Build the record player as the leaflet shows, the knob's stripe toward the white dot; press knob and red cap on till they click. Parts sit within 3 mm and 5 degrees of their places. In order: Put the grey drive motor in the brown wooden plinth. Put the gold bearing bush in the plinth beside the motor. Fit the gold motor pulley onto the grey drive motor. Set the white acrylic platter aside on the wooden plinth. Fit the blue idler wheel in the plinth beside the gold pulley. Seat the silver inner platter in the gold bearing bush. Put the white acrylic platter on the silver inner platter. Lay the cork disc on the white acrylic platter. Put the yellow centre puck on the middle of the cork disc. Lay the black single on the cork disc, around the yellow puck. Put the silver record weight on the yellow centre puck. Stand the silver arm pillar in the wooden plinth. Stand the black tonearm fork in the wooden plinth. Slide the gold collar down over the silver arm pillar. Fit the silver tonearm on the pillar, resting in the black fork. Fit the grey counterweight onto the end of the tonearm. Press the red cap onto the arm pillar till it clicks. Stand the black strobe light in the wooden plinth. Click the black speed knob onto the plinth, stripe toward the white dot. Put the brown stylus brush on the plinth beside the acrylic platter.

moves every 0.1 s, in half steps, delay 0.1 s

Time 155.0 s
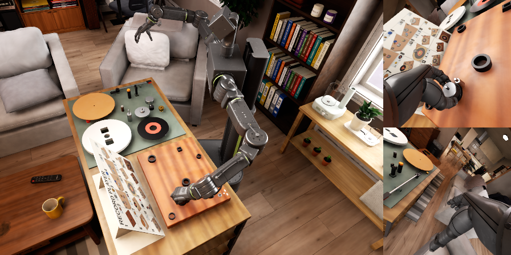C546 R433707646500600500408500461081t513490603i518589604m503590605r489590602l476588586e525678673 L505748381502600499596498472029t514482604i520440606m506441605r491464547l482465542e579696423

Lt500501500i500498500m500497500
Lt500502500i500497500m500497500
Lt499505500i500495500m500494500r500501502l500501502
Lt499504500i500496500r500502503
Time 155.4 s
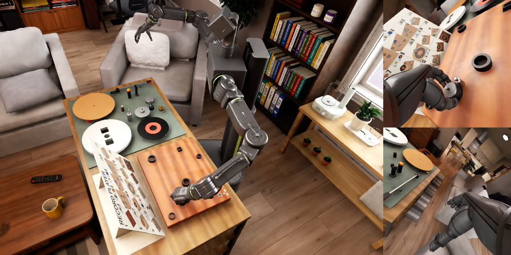C546 R433707645500600500408500461081t513490603i518589604m503590605r489590602l476588586e525678673 L505749381502600499596498473034t513484604i520436606m506438605r491464547l482465542e579696423

Li500498500m500497501r501503504l501502505
Lr500501505l500500503
Ll500500502
Lr500499503l500500501
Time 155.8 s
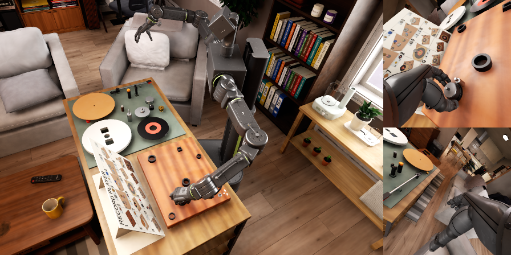C546 R433707645500600500408500461081t513490603i518589604m503590605r489590602l476588586e525678673 L505749381502600499596498473041t513487604i520434606m506434605r492466553l482466547e579696423

Lr500500502l500500501
Ll500500501
Ll500500501
Ll501500501
Ll501501502
L500478502l501500501
L501454504l500500501
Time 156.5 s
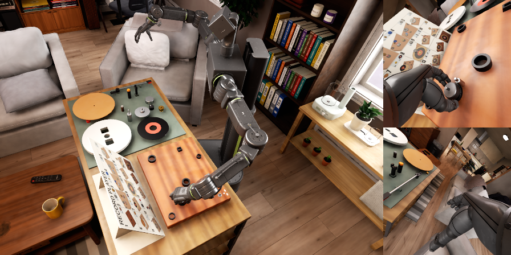C546 R433707645500600500408500461081t513490603i518589604m503590605r489590602l476588586e525678673 L505749381502600499596498473041t513487604i520434606m506434605r491466555l482467549e579696423

L490442529500502500500
L477444561500504500500t500502500i500499500m500498500
L461464597500506500500t500503500i500498500m500497500
L450484621500508502500
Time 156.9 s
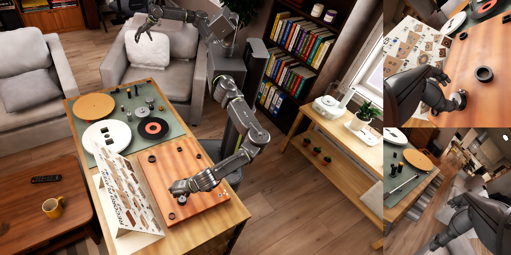C546 R433707645500600500408500461081t513490603i518589604m503590605r489590602l476588586e525678673 L503740386502600499596498471042t513488604i520433606m506433605r491466555l482467550e581695423

L447500634502508501500t500501500
L444506638502508501500e507498503
L444508640502508501500e493500497
L445508642502508501500
